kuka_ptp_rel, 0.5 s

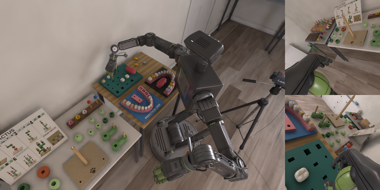R joints 78 61 -85 69 120 -63 -63, 536 -363 96, -1 1 -100, 48 88 0, 23, tips 15 21 124, 15 74 125, 6 43 74, -10 40 66, -21 39 59. L joints -23 78 68 112 87 -100 10, 335 486 327, 0 0 -100, -100 0 0, 96, tips 15 12 123, 21 -106 124, 4 -106 125, -13 -107 122, -28 -104 102. Torso joints 401. Base. Camera 487 647 1124, -12 -59 -80, -98 18 1

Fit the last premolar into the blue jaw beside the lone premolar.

R: PTP_REL {A1 -0.73, A2 -3.80, A3 -0.11, A4 -10.90, A5 -4.69, A6 7.72, A7 13.39}
R: GRIP(22.9)
